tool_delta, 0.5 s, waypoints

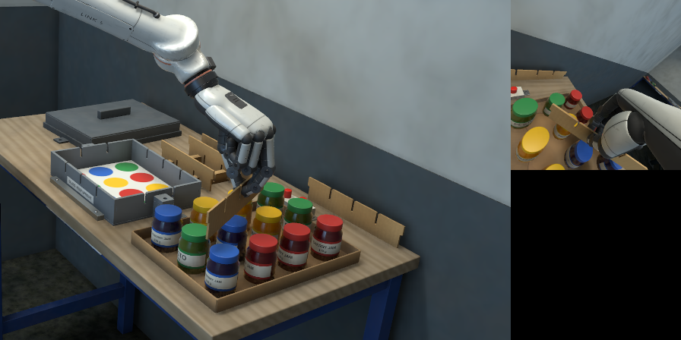R 43 536 1246, 8 100 -5, 93 -10 -36, 0, tips 22 56 176, 34 75 178, 9 75 178, -14 60 80, -31 59 72. Base. Camera 690, 4 38 93, 99 -12 0

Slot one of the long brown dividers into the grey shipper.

R562310480499505438500t503526490i497487495m498488494r500500500l501500501 B500500500
